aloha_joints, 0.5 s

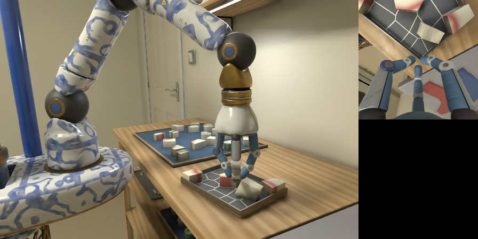R joints 32 29 -21 100 13 53 10, 372 -345 87, 0 0 -100, 38 -93 0, 12, tips 0 -15 147, 12 7 147, -12 7 147. Torso joints 527. Base. Camera 61 -760 310, 40 90 -19, 91 -41 -4
[0.553, 0.506, -0.368, 1.752, 0.220, 0.925, 0.169, 0.09, 0.000, -0.015, 0.147, 0.012, 0.007, 0.147, -0.012, 0.007, 0.147, 0.527, 0.000, 0.000, 0.000]

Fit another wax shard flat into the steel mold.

[0.528, 0.511, -0.391, 1.746, 0.235, 0.931, 0.273, 0.11, 0.000, -0.021, 0.146, 0.012, 0.007, 0.147, -0.012, 0.007, 0.147, 0.527, 0.000, 0.000, 0.000]
